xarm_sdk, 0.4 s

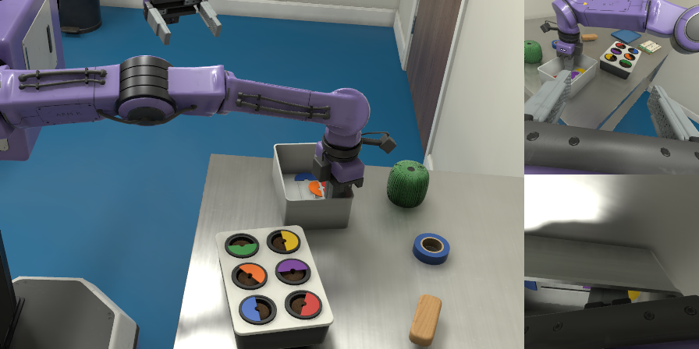R 684 -184 18, 1 0 -100, 41 -91 0, 0. L 408 28 257, 46 -85 -25, -87 -49 5, 94. Camera 496 -1205 869, 4 79 -61, 100 -1 5
right.set_servo_cartesian([684.4, -184.0, 18.0, 180.0, -0.4, 24.2])
right.set_gripper_position(0)
left.set_servo_cartesian([407.7, 27.5, 256.7, 169.1, -75.0, -50.0])
left.set_gripper_position(850)

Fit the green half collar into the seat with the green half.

right.set_servo_cartesian([684.2, -183.9, 25.3, 179.6, -0.8, 23.9])
right.set_gripper_position(13)
left.set_servo_cartesian([408.3, 27.3, 256.4, 169.0, -75.0, -49.9])
